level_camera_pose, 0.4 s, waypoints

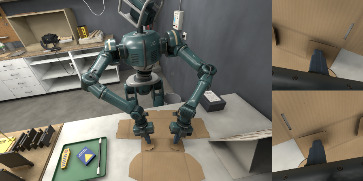R 6 686 397, 24 94 -23, 97 -25 -5, 0. L 159 687 388, -25 95 -20, 97 25 -5, 0. Base. Camera 711, -6 61 79, 100 10 0
R502671349524594477597475495000 L540672347475595480597525495000 B500500500

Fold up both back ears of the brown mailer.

R492661350518596478598480494000 L549661347481596480598518495000
